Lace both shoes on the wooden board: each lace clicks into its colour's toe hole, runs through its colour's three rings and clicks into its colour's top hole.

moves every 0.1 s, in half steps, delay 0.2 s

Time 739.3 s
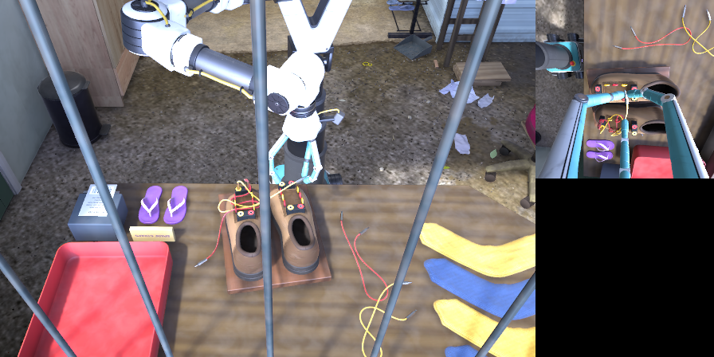C546 R521701452506600500458503409039t500493699i509506699m448530700e437620486

R570434512501506492500e533478487
R558446510500504494500
R542460508500502496500
R526476506
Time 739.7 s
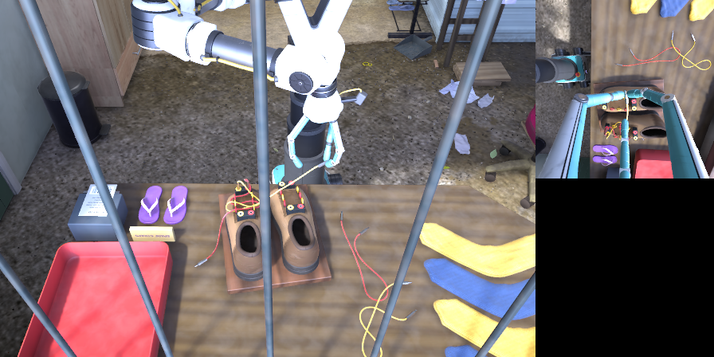C546 R534690454511599501456505411039t500493699i509506699m448530700e444616484

hold
hold
hold
hold
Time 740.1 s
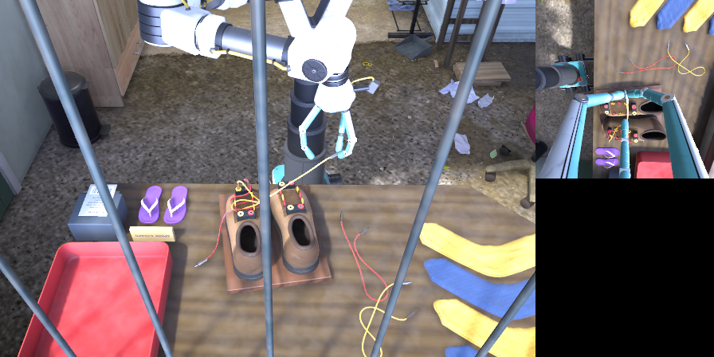C546 R538686454512599501455506411039t500493699i509506699m448530700e446615483

R490494494502510501500
R475490482503520499500
R448484458507538498500
R423478438509552499500
R403474424513566499500
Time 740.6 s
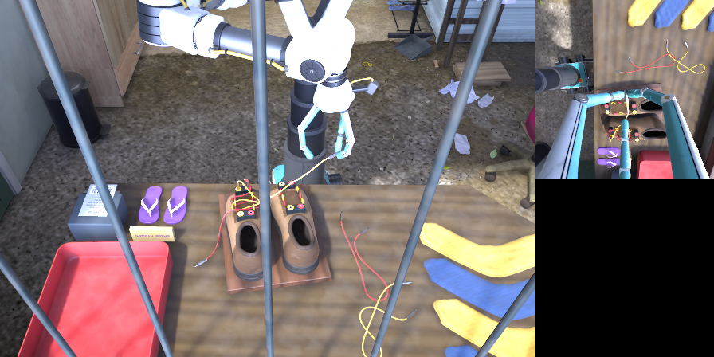C546 R536685452512599501449507414039t500493699i510506699m448530700e443615484

R393472418513574499500
R386474424513576501500
R382480433514578501500e458498526
R378488450514578501500e454498529
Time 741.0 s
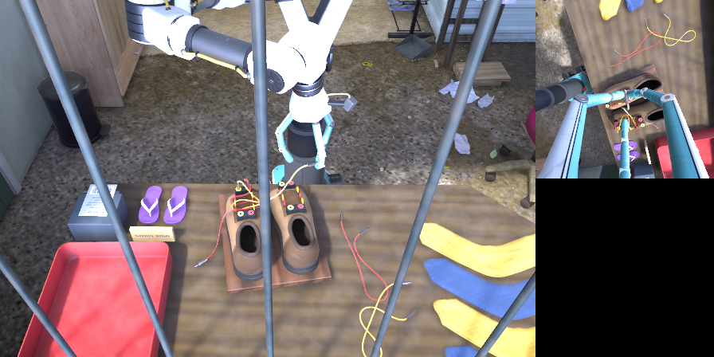C546 R520681439514599503421513440039t500493699i510506699m448530700e436616488

R374496466514578501500
R368506485514578501500
R364516501516578502500
R362524513518578505500
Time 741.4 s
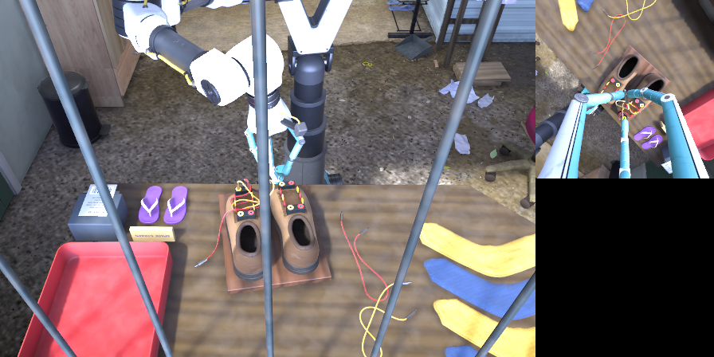C546 R499680430516599505403517482039t500493699i510506699m448530700e427616494

R362528519518576505500
R370536525518576505500
R381546529518576505500e444520556
R399562534518576505500
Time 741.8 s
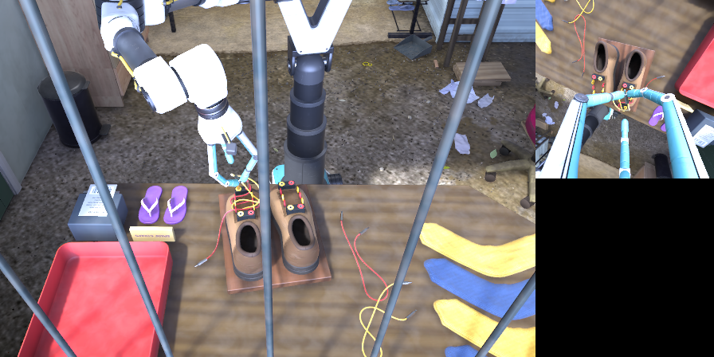C546 R476684432517598508405514528039t500493699i510506699m448530700e415620503

R417574537519578505500
R437592542519578507500
R454606547519578507500
R468616550519576507500
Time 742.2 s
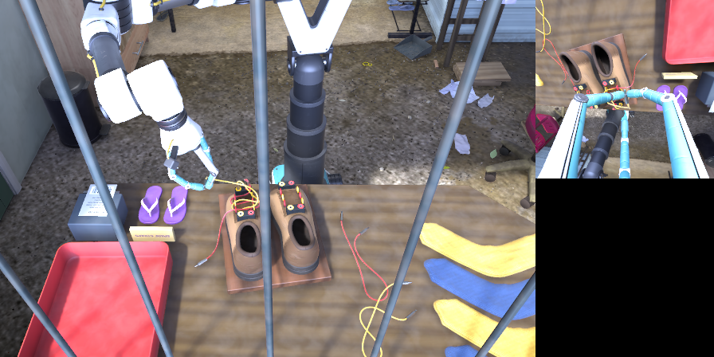C546 R459695437519598510427507567039t500493699i510506699m448530700e407624512

R476622551519576505500
R482626551519574505500
R484622547519570507500e486532518
R488606536513552505500
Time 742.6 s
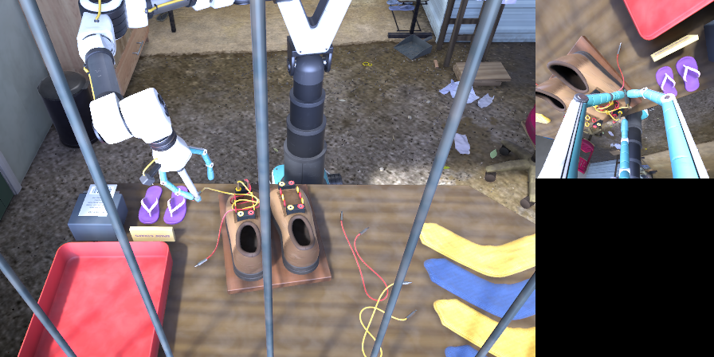C546 R452715445520597513463496593039t500493699i510506699m448530700e402631517

R491584522507532505500
R494568510
R496560505
R496558500499502504500
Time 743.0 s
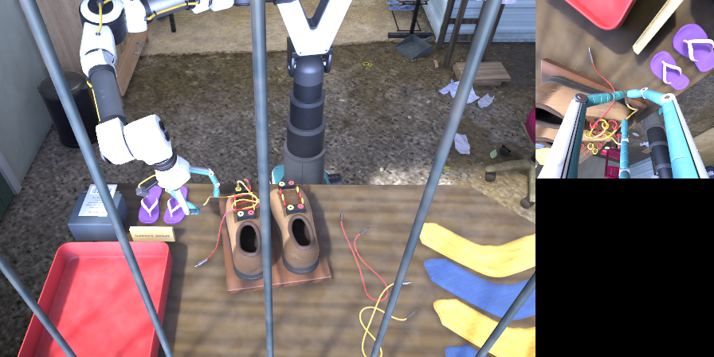C546 R450733450521597514491488599039t500493699i510506699m448530700e402635518

R496556499
R496556499497500503500
R498554499
R498548499497500503500
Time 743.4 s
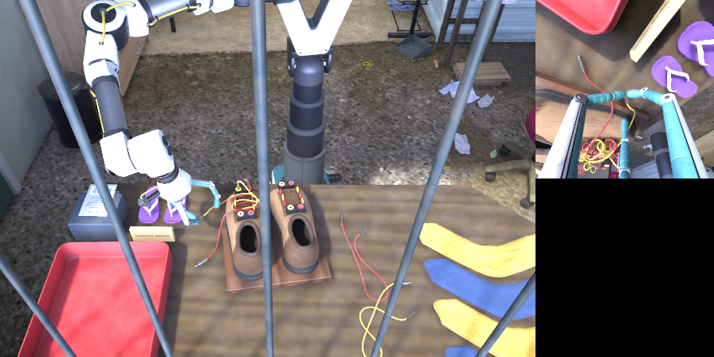C546 R449743450520597514492488599039t500493699i510506699m448530700e403638516

R498538499
R500522500
R501510503
hold
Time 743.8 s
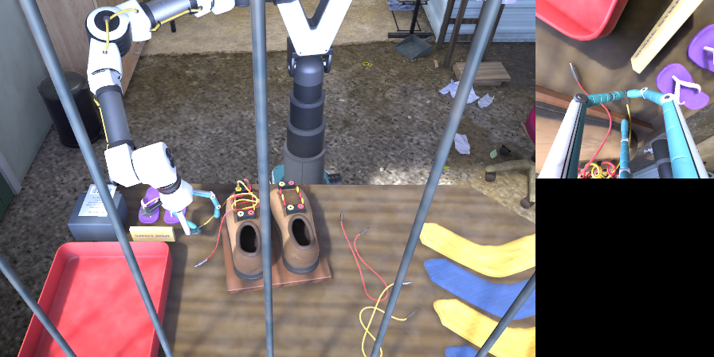C546 R448751449519597512492489599039t500493699i510506699m448530700e404641515

hold
hold
Rt500489500i504502500m519489500
Rt500491499i505503500m517490501
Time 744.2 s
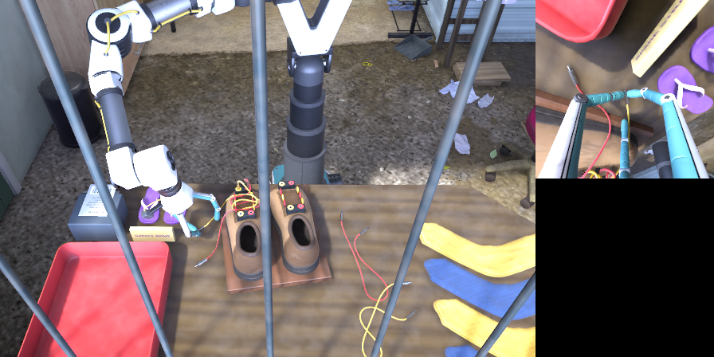C546 R448752449519598512492489599039t500493699i509506699m448530700e404641515

Rt500492498i507504500m516491500
Rt500495500i503502501m514492501
Rt500500501i500501501m514492500
Rt500503501i497499501m514492499
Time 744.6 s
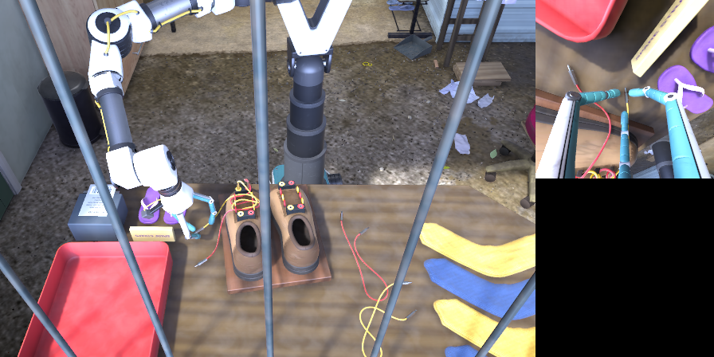C546 R448752449519598512492489599034t500482698i514508699m469518700e404641515

Rt500504501i494497501m512493499
Ri493496500
Rt500501500i494496500
Rt500501500i498497500m503499500
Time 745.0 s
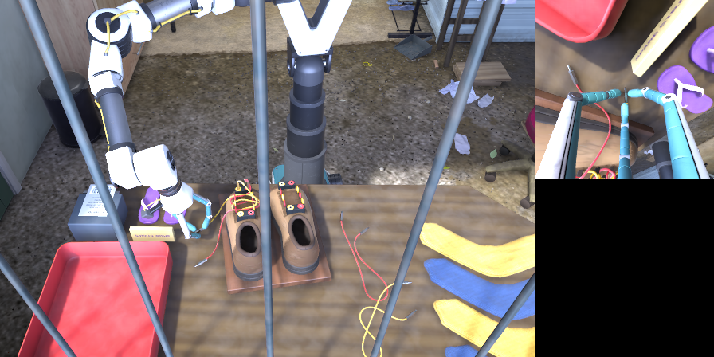C546 R448752449518598512492489599016t500485699i509506700m485509700e404641515

Ri503499499m504498499
Ri507502498m505498499
Ri508504498m505498498
Ri503503500
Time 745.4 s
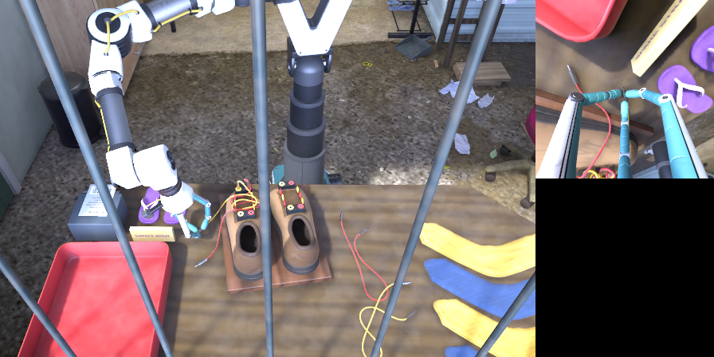C546 R448752449519598512492489599013t500486699i510504699m488507699e404641515

Ri499501501m500500499
Rt500499500m497501501
Ri498499500
hold
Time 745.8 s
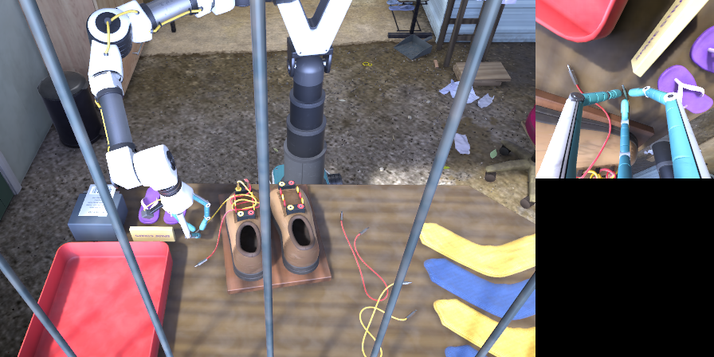C546 R448752449519598512492489599014t500486699i513507699m489507698e404641515

R502494501i499500500
R502484501
R504464501
R510442502i501500500
R521418502t500499500
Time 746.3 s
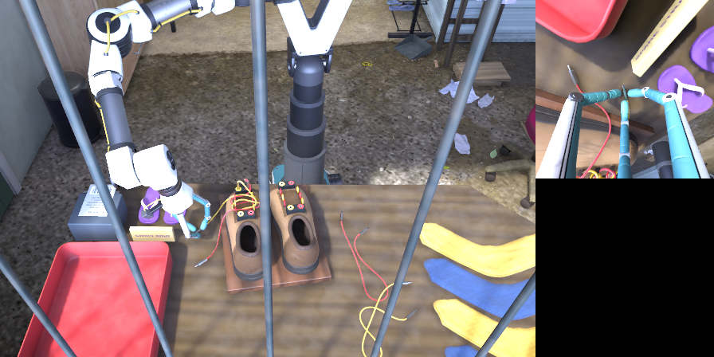C546 R448751449518598512492489599015t500486699i512507699m487507699e404640515

R539396500
R552382499i501501500
R563374497
R568376496e510462485
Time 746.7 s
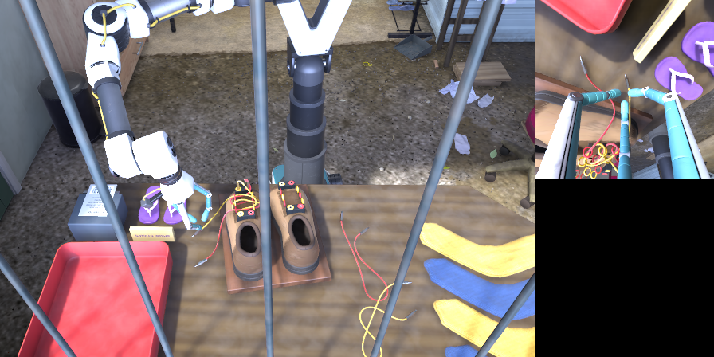C546 R452738449519598512493490599016t500485699i512507699m487507699e403636517

R572382496
R581396495
R592416495
R605438494
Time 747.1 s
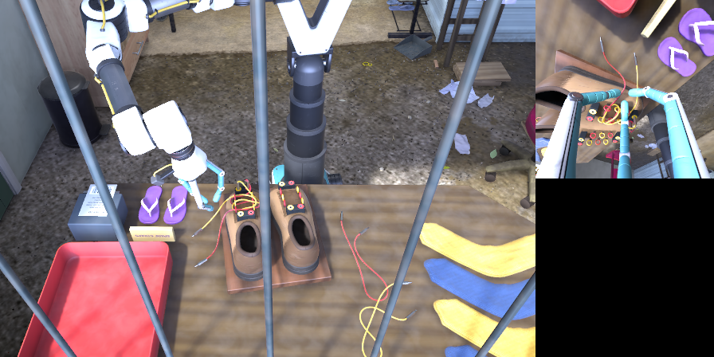C546 R463717448518598512493490599017t500485699i513508699m487507699e405629514

R619462491e550478442
R630478490
R637488489
R641492490
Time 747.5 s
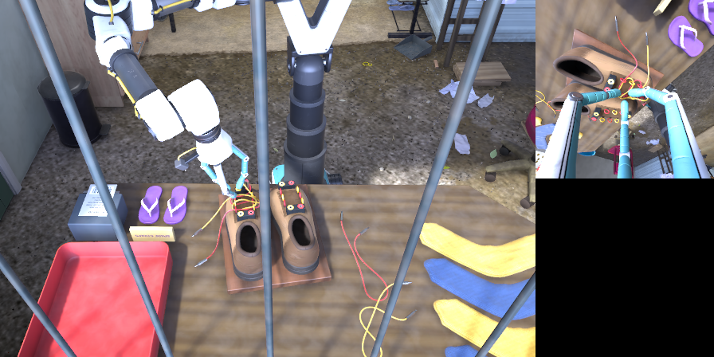C546 R481708446518598512492489599017t500485699i513508699m487507699e413625504

R643496491501500498500
R641498490
R641496490e591492437
R639492490
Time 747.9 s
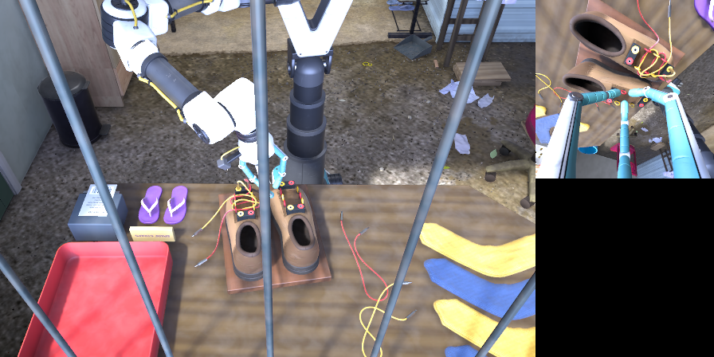C546 R504707445518598512492489599017t500485699i513508699m487507699e427624492

R637482491
R630474490
R626464491
R621458491
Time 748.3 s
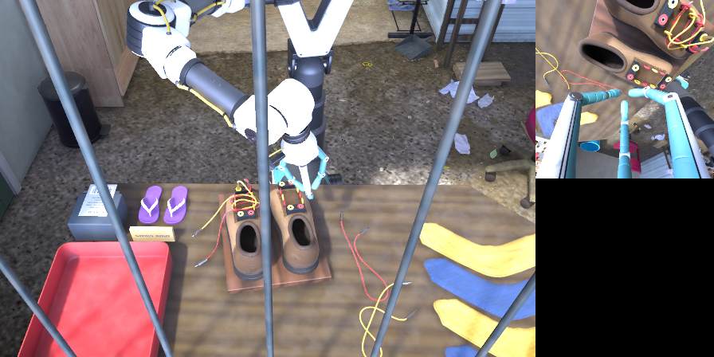C546 R527706443518597513492489599017t500485699i513508699m487507699e444622483

R612454492
R595460494
R570468497
R545478500
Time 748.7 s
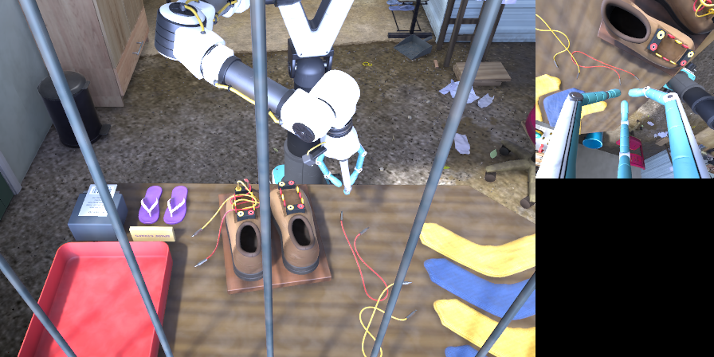C546 R547699441518597513492489599017t500485699i513508699m487507699e459619478

hold
hold
hold
hold
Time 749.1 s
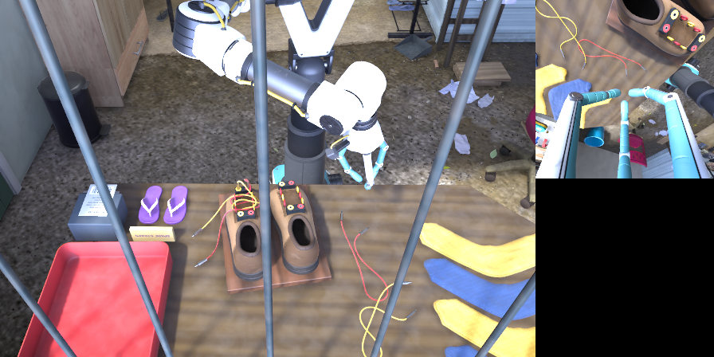C546 R554696441519597513492489599017t500485699i513508699m487507699e464619477

B504500500
B515500500
B528500500
B535500500
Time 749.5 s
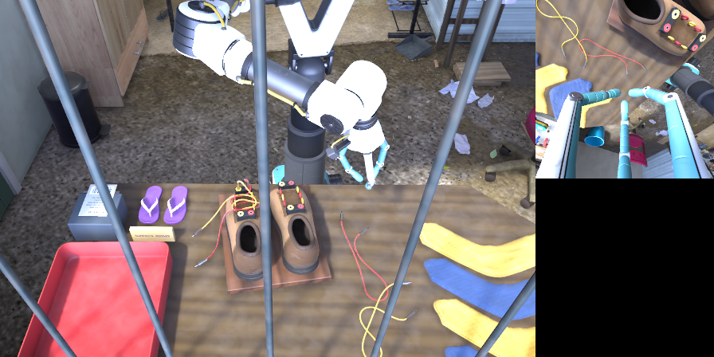C546 R555695439519597512492489599017t500485699i513508699m487507699e464619474

B530500500
R502496505 B516500500
hold
hold
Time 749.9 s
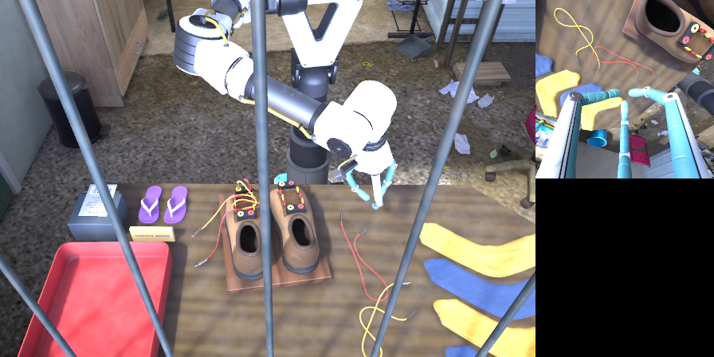C546 R556697425519597513492488599017t500485699i513508699m487507699e466619463

hold
hold
hold
hold
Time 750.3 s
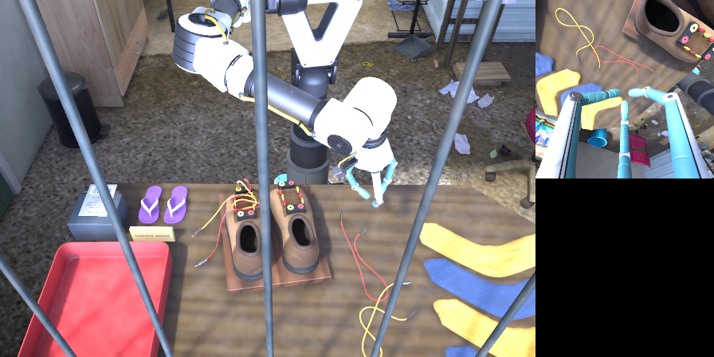C546 R556696426519597512492489599017t500485699i513508699m487507699e466619463

R507504498496482500500
R512510492492464499500
R518518486486442499500
R522522481484428498500
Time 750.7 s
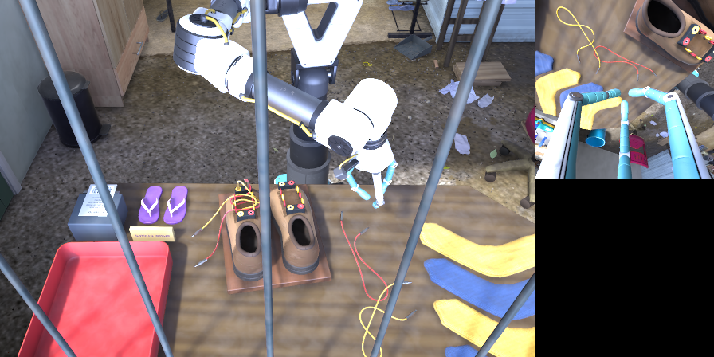C546 R557697426518598512484491598017t500485699i513508699m487507699e467619463

R523524479482418497500
R524526477481414499500
R524528477481412499500
R524526477483412500500
